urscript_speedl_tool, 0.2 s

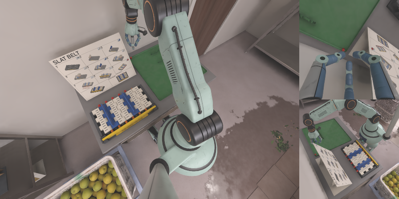R -118 509 626, -9 99 -7, -82 -11 -56, 22, tips 0 -20 146, 17 9 147, -16 9 146. Base. Head -34 68. Camera 1481, 0 92 38, 100 0 0

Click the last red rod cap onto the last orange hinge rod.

speedl(in_tool([-0.169, 0.008, 0.194, 0.00, 0.00, 0.00]), a=5)
rq_move(215)
set_thumb([0.000, 0.000, 0.000])
set_index([0.000, 0.000, 0.000])
set_middle([0.000, 0.000, 0.000])
set_base([0.000, 0.000, 0.00])
set_head([0.00, 0.00])
